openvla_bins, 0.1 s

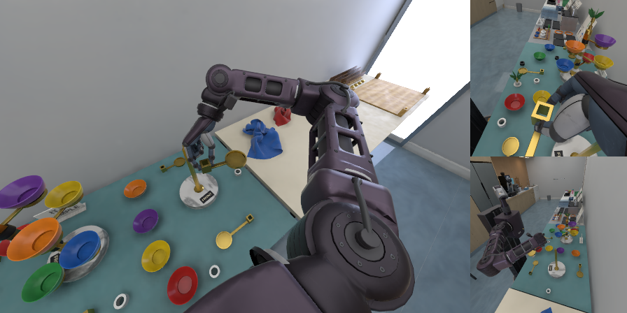R -78 20 399, 24 91 34, -93 32 -18, 9, tips 12 24 104, 13 54 105, 6 38 53, -8 36 47, -18 35 43. Base. Head -37 49. Camera 653, 0 -65 -76

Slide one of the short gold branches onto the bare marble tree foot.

119 116 134 128 134 135 0 128 128 128 128 128 128 128 128 128 128 128 128 128 128 128 128 128 128 128 128
